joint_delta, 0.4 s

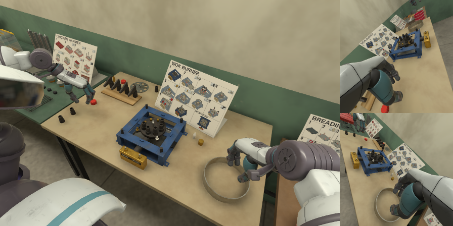R joints 90 105 -54 129 106 -54 -11, 504 -430 240, 0 0 -100, 81 58 0, 36, tips 21 30 153, 33 87 155, 9 86 154. L joints 83 88 -55 122 102 -54 -26, 573 367 144, 1 0 -100, -58 81 -1, 34, tips 22 -31 153, 34 -85 154, 9 -86 155. Torso joints 389. Base. Camera 102 -351 768, 67 30 -68, 46 -88 6

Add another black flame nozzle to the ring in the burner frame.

R500499501500499498501501t500500500i500500500m500500500 L456518488385661435164500t500500500i500500500m500500500 B500500500
